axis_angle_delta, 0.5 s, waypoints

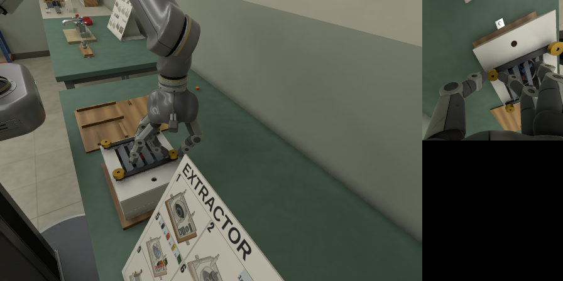R 398 -280 116, -4 2 -100, -85 53 5, 21, tips 0 -23 176, 30 95 176, 0 21 178, -30 94 176. Base. Camera 195 -686 511, 49 61 -63, 80 -59 5

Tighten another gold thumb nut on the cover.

position: 0.0 0.1 0.2; rotation: 0.00 0.00 1.00 48.3; gripper: 3.1; thumb: 0.0 -0.5 0.0; index: 0.0 0.0 0.0; middle: 0.0 0.4 0.0
base: 0.0 0.0 0.0
